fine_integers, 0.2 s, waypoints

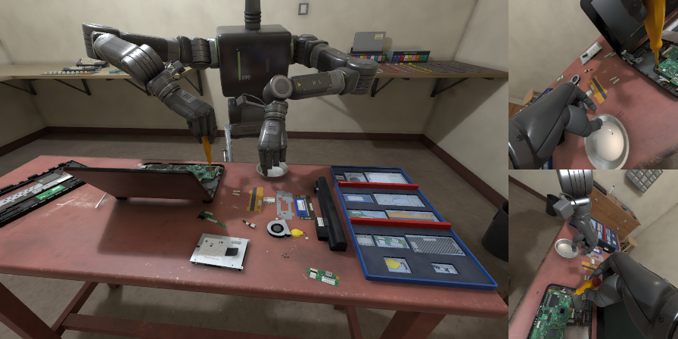R 522 -208 140, -2 11 -99, 48 87 9, 8, tips 15 29 125, 15 60 126, 7 45 63, -10 43 56, -22 41 51. L 550 -47 43, 0 0 -100, -94 34 0, 9, tips 15 -30 125, 15 -64 126, 6 -43 75, -10 -40 66, -21 -39 60. Base. Camera 1098 -165 399, -83 12 -54, 16 99 -2
52237,-20825,13989,-7700,-29970,-1621,809,1532,2949,12471,1545,6012,12596,670,4504,6281,-1004,4323,5586,-2200,4149,5126,54987,-4729,4343,-18017,25709,35,920,1535,-2965,12470,1496,-6431,12583,627,-4339,7472,-974,-4016,6639,-2077,-3925,5966,0,0,0

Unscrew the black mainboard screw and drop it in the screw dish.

52252,-20864,14043,-11991,-28721,-1814,0,1565,3858,12231,1680,5028,12305,663,4511,6325,-1023,4253,5648,-2161,4150,5129,55014,-4746,4320,-18022,25707,36,927,1538,-2916,12432,1474,-6422,12581,609,-4351,7424,-983,-3946,6585,-2114,-3917,5896,-1,-14,-4
